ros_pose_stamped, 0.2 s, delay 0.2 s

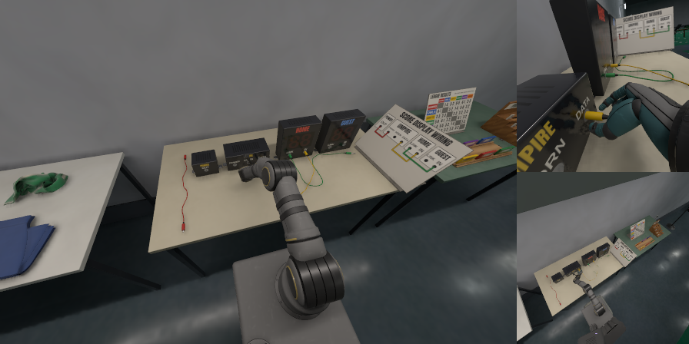R 676 -53 48, 80 -9 -59, -11 -99 0, 16, tips 12 20 104, 13 61 105, 6 37 57. Base. Head -14 49. Camera 16 140 758, 64 -16 -76, -24 -97 0
pose: {position: {x: 0.6762, y: -0.0526, z: 0.0481}, orientation: {x: 0.891, y: -0.048, z: 0.451, w: 0.024}}
gripper: {position: 0.0163}
thumb: {thumb_x: 0.0120, thumb_y: 0.0196, thumb_z: 0.1039}
index: {index_x: 0.0129, index_y: 0.0605, index_z: 0.1054}
middle: {middle_x: 0.0059, middle_y: 0.0366, middle_z: 0.0569}
base: {forward: 0.0000, left: 0.0000, turn_left: 0.000}
head: {pan: -0.244, tilt: 0.857}

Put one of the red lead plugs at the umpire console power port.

pose: {position: {x: 0.6737, y: -0.0525, z: 0.0512}, orientation: {x: 0.891, y: -0.048, z: 0.451, w: 0.024}}
gripper: {position: 0.0178}
thumb: {thumb_x: 0.0121, thumb_y: 0.0177, thumb_z: 0.1040}
index: {index_x: 0.0131, index_y: 0.0608, index_z: 0.1056}
middle: {middle_x: 0.0053, middle_y: 0.0366, middle_z: 0.0612}
head: {pan: -0.242, tilt: 0.856}
